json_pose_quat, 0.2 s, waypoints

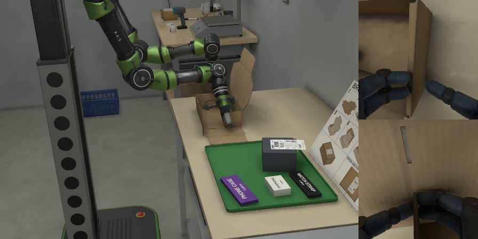R 566 -138 821, 19 2 -98, 6 100 3, 0, tips 0 -9 125, 12 4 126, -12 5 128. L 556 107 887, 3 -35 -94, 4 94 -35, 21, tips 0 19 129, 12 -19 127, -12 -19 128. Base. Camera 210 -1882 1589, 8 92 -38, 99 -11 -5
{"right": {"position": [0.566, -0.138, 0.821], "rotation": [0.097, 0.030, 0.995, 0.012], "gripper": 0.000, "thumb": [0.000, -0.009, 0.125], "index": [0.012, 0.004, 0.126], "middle": [-0.012, 0.005, 0.128]}, "left": {"position": [0.556, 0.107, 0.887], "rotation": [0.020, 0.016, 0.984, -0.179], "gripper": 0.021, "thumb": [0.000, 0.019, 0.129], "index": [0.012, -0.019, 0.127], "middle": [-0.012, -0.019, 0.128]}, "base": [0.000, 0.000, 0.000]}

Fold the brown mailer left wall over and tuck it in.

{"right": {"position": [0.564, -0.139, 0.807], "rotation": [0.092, 0.029, 0.995, 0.010], "thumb": [0.000, 0.001, 0.121], "index": [0.012, -0.004, 0.124], "middle": [-0.012, -0.004, 0.124]}, "left": {"position": [0.555, 0.106, 0.871], "rotation": [0.016, 0.014, 0.985, -0.173], "gripper": 0.023, "index": [0.012, -0.019, 0.135], "middle": [-0.012, -0.020, 0.134]}, "base": [0.000, 0.000, -0.001]}
